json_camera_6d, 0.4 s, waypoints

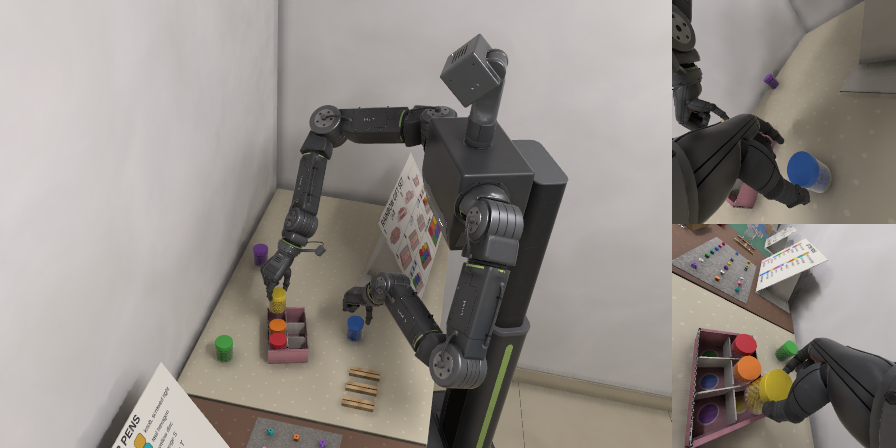R -157 186 1775, -8 82 57, -63 40 -67, 26, tips 14 11 105, 11 63 105, 5 38 53, -8 36 47, -18 35 43. L 56 241 1788, -9 79 61, 75 46 -48, 44, tips 12 -1 105, 13 -78 105, 5 -37 62, -8 -34 56, -18 -33 50. Base. Camera 1335, 6 -81 -59
{"right": {"position": [-0.157, 0.186, 1.775], "rotation": [0.773, 0.413, -0.482, -0.629, 0.399, -0.667], "gripper": 0.026, "thumb": [0.014, 0.011, 0.105], "index": [0.011, 0.063, 0.105], "middle": [0.005, 0.038, 0.053], "ring": [-0.008, 0.036, 0.047], "little": [-0.018, 0.035, 0.043]}, "left": {"position": [0.056, 0.241, 1.788], "rotation": [0.656, -0.413, 0.631, 0.749, 0.456, -0.481], "gripper": 0.044, "thumb": [0.012, -0.001, 0.105], "index": [0.013, -0.078, 0.105], "middle": [0.005, -0.037, 0.062], "ring": [-0.008, -0.034, 0.056], "little": [-0.018, -0.033, 0.050]}, "base": [0.000, 0.000, 0.000]}

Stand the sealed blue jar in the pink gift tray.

{"right": {"position": [-0.161, 0.209, 1.792], "rotation": [0.773, 0.413, -0.481, -0.629, 0.399, -0.667], "gripper": 0.011, "thumb": [0.014, 0.035, 0.100], "index": [0.015, 0.040, 0.099], "middle": [0.005, 0.038, 0.053], "ring": [-0.009, 0.036, 0.046], "little": [-0.018, 0.035, 0.043]}, "left": {"position": [0.054, 0.263, 1.806], "rotation": [0.656, -0.413, 0.632, 0.749, 0.455, -0.481], "gripper": 0.033, "thumb": [0.012, -0.009, 0.104], "index": [0.012, -0.069, 0.105], "middle": [0.005, -0.037, 0.062], "ring": [-0.008, -0.034, 0.056], "little": [-0.018, -0.033, 0.050]}, "base": [0.000, 0.000, 0.000]}
